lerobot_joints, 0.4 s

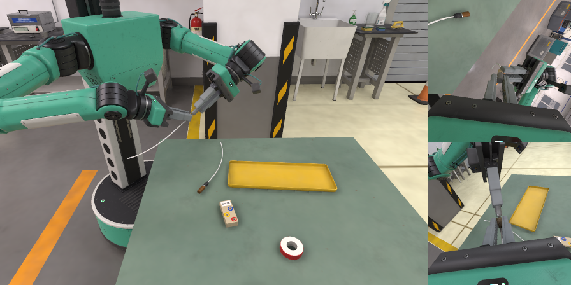R joints 79 62 -78 112 -60 35 -37, 600 -154 1016, 31 85 -43, 94 -35 -1, 10. L joints 76 13 -61 75 -68 77 -132, 617 -110 1033, -28 -76 -58, -3 -60 80, 12. Torso joints 559. Camera 1102 -624 1366, -54 64 -55, 77 64 -1
{"right_j1.pos": 78.9, "right_j2.pos": 62.1, "right_j3.pos": -77.9, "right_j4.pos": 111.6, "right_j5.pos": -60.5, "right_j6.pos": 35.4, "right_j7.pos": -37.4, "right_grip.pos": 9, "left_j1.pos": 75.9, "left_j2.pos": 13.2, "left_j3.pos": -60.5, "left_j4.pos": 75.5, "left_j5.pos": -67.7, "left_j6.pos": 77.0, "left_j7.pos": -132.3, "left_grip.pos": 11, "t1.pos": 558.5}

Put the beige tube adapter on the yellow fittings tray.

{"right_j1.pos": 78.9, "right_j2.pos": 62.1, "right_j3.pos": -77.9, "right_j4.pos": 111.6, "right_j5.pos": -60.5, "right_j6.pos": 35.6, "right_j7.pos": -37.4, "right_grip.pos": 0, "left_j1.pos": 74.7, "left_j2.pos": 12.3, "left_j3.pos": -58.3, "left_j4.pos": 75.3, "left_j5.pos": -69.9, "left_j6.pos": 78.8, "left_j7.pos": -155.2, "left_grip.pos": 8, "t1.pos": 558.5}
